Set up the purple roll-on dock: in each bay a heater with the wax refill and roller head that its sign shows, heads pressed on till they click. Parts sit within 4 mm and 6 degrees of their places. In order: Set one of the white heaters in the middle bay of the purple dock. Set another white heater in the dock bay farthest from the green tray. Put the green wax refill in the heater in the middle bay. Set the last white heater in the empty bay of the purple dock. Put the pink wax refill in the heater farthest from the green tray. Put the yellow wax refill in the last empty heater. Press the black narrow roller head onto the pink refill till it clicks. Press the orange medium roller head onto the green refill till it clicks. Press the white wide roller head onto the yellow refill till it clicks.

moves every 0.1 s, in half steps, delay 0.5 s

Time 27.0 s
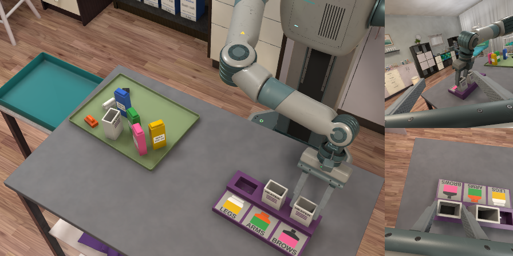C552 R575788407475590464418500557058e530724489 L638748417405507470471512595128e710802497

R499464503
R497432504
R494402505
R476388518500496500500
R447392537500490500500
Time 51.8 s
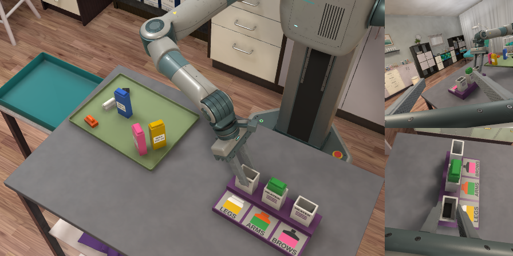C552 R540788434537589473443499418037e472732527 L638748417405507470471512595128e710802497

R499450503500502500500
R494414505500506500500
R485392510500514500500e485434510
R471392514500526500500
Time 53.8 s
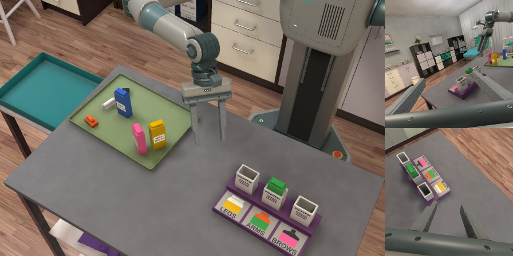C552 R507759448505588453401499488062e457711549 L638748417405507470471512595128e710802497

R421500543500552500504
R422502542498552501500
R422504542498552501500
R423506544498552501500e493498523
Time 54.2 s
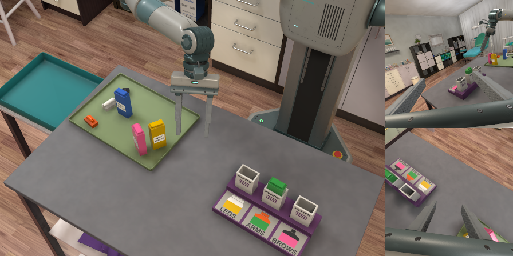C552 R496758453493588453401499513067e455710554 L638748417405507470471512595128e710802497

R423508544500552500500e495498518
R423510544500552500500e496500515
R426516545500552500500e497504512
R428520544498552501500
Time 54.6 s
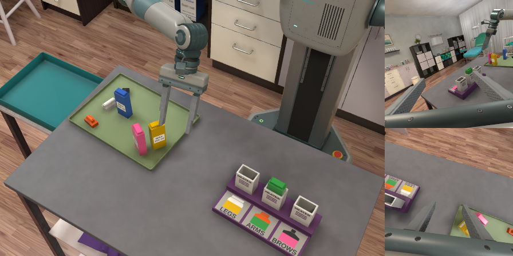C552 R484759459480588457409499540071e453709560 L638748417405507470471512595128e710802497

R428526544498552501500
R428538544500550500500
R431552542500546500500
R447560532501534502500
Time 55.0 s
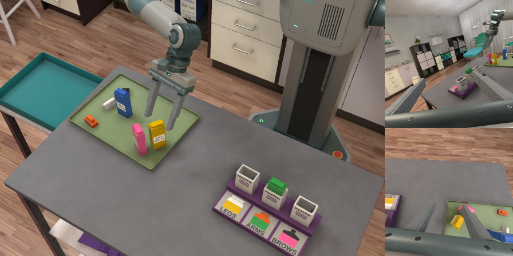C552 R472760466469588464424500565071e452709564 L638748417405507470471512595128e710802497

R467558523
R484542512
R493522508498504501500
hold
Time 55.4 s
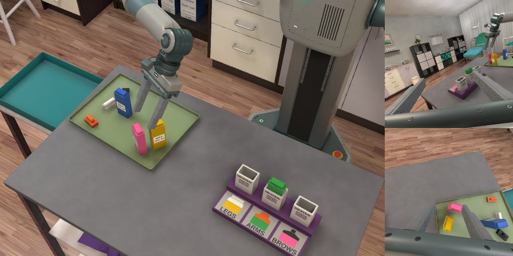C552 R459766473459588475448500585071e451713567 L638748417405507470471512595128e711803496

hold
R501498502500500500500
hold
R500500500
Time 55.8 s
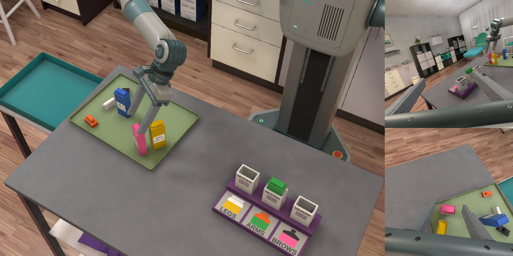C552 R454774475457587479455499589071e451716568 L638748417405507470471512595128e711803496

R502518499
R502538499
R502554499
R501556502e501520497
R501544502e501516497 Le498496501
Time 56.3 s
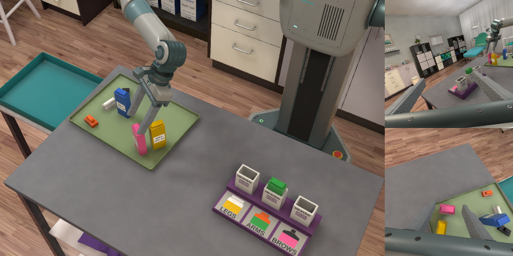C552 R454774475456587479456500590071e450717568 L638748417405507470471512595128e711803496

R501526502
hold
hold
R501500502
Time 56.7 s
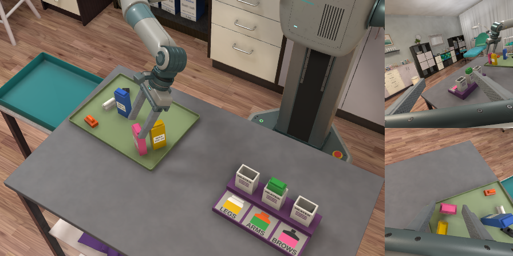C552 R454782475456587479456500590071e451720568 L638748417405507470471512595128e711803496

R501498502500500500469
R501498502
hold
hold
